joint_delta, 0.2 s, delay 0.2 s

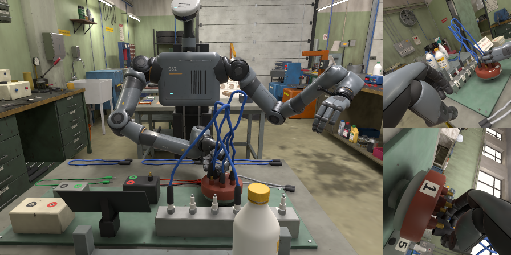R joints 41 20 -81 92 -48 -61 26, 552 112 122, 94 -27 -21, 31 94 15, 21, tips 9 29 123, 25 68 125, 6 66 125, -14 43 56. L joints -6 40 47 111 94 -95 -29, 419 470 223, 17 -39 -90, -82 45 -35, 24, tips 17 -27 124, 25 -67 124, 6 -67 124, -13 -40 67. Torso joints 659. Base. Camera 1281 106 473, -96 -8 -28, -8 100 -1

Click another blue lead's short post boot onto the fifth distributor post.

R498500497486513507502485t511535485i498479493m500480492r500500500 L505503494495497502501500t500500500i500500500m500500500r500500500 T499 B500500500
